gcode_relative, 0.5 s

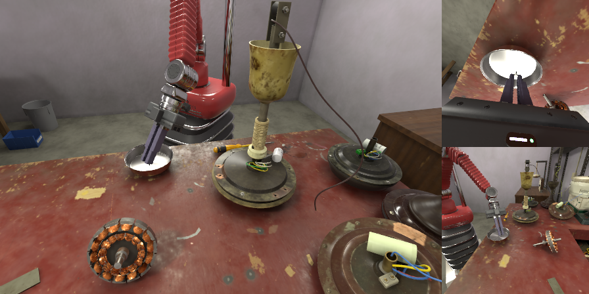R 653 270 44, 56 -11 -82, 18 98 -1, 9. Camera 1030 728 479, -73 -39 -57, -50 87 4

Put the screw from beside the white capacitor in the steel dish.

G91 G1 X-0.1 Y-0.5 Z-2.8 A0.0 B0.0 C0.0 S19.5
